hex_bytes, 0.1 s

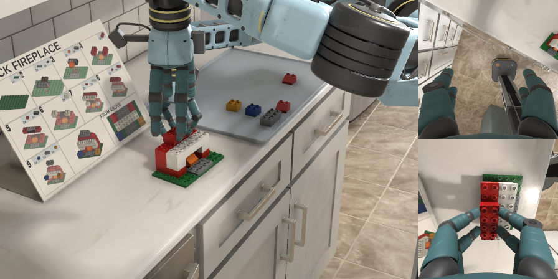R -86 724 1359, 0 100 -1, 85 -1 -52, 25, tips 19 -18 131, 19 22 131, -19 21 131, -19 -20 131. L -60 452 923, 0 100 0, 8 0 100, 112, tips 19 66 131, 19 -66 131, -19 -66 131, -19 66 131. Base. Camera 1726, -1 48 88, 100 1 0

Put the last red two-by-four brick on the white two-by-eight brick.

7F580A814800800800E90800800800800800800800800800800800800800800800800800800000800800800800800800800800800800800800800800800
